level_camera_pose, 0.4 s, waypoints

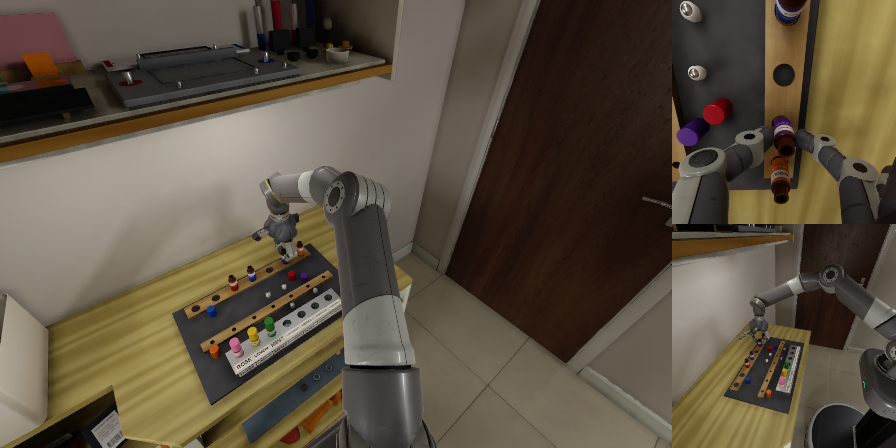R -183 779 764, -4 100 5, -61 -7 79, 20, tips 0 -22 177, 30 125 157, 0 21 179, -30 122 160. Base. Camera 841, 0 64 76, 100 0 0
R454695441496600505439493579020t500500500i500500500m500500500r500500500 B500500500

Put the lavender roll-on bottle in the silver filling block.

R454693441496600505439493579004t500510496i500492507m500485494r500492506
